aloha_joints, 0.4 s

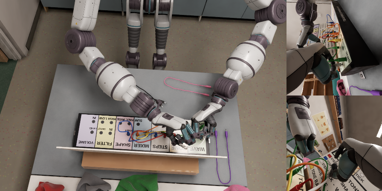R joints 50 17 -56 82 -114 2 130, 802 178 186, 73 45 -51, 12 65 75, 12, tips 24 35 133, 26 81 135, 9 54 93. L joints 35 54 -47 101 24 -13 -31, 742 279 98, 84 16 -52, -27 95 -14, 0, tips 24 -46 134, 27 -69 136, 9 -55 93. Torso joints 552. Base. Camera 1063 -10 1194, -43 0 -90, -5 100 3
[0.616, 0.950, -0.819, 1.759, 0.426, -0.222, -0.540, 0.00, 0.024, -0.046, 0.134, 0.027, -0.069, 0.136, 0.009, -0.055, 0.093, 0.874, 0.301, -0.974, 1.439, -1.983, 0.030, 2.269, 0.10, 0.024, 0.035, 0.133, 0.026, 0.081, 0.135, 0.009, 0.054, 0.093, 0.552, 0.000, 0.000, 0.000]

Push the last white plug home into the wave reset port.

[0.613, 0.943, -0.824, 1.740, 0.423, -0.206, -0.543, 0.00, 0.027, -0.068, 0.121, 0.031, -0.049, 0.123, 0.009, -0.054, 0.086, 0.875, 0.301, -0.976, 1.437, -1.983, 0.030, 2.270, 0.10, 0.024, 0.035, 0.133, 0.026, 0.081, 0.135, 0.009, 0.054, 0.093, 0.552, 0.000, 0.000, 0.000]
